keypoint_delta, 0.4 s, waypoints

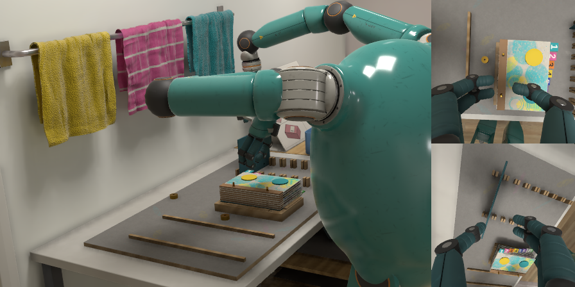R 100 454 1969, 6 100 -5, 98 -7 -19, 46, tips 0 -39 146, 12 25 147, -12 25 147. L 62 503 1626, -29 94 17, 54 1 84, 27, tips 0 23 130, 12 -21 131, -12 -21 131. Base. Camera 655, -2 26 97, 100 7 0

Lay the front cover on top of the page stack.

R494503536535498506467501491t500520500i500489500m500489500 L500500500t500500500i500500500m500500500 B500500500
